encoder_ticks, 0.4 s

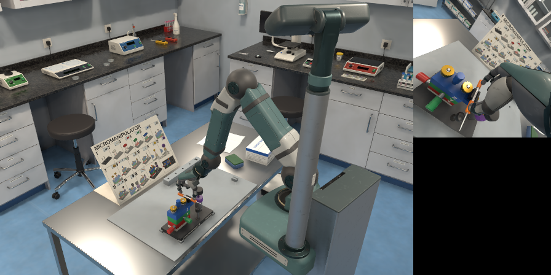R joints -10 37 129 -23 -1, 519 92 149, 0 -1 -100, 98 18 0, 37, tips 15 12 124, 16 83 125, 7 44 74. Torso joints 840. Base. Camera -471 875 1125, 65 -58 -49, -67 -74 0
1939,2467,3518,1787,2033,37,15,12,124,16,83,125,7,44,74,840,0,0,2048

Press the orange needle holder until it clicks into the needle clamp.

1986,2310,3560,1899,2042,48,15,4,124,15,90,125,7,44,74,840,0,0,2048
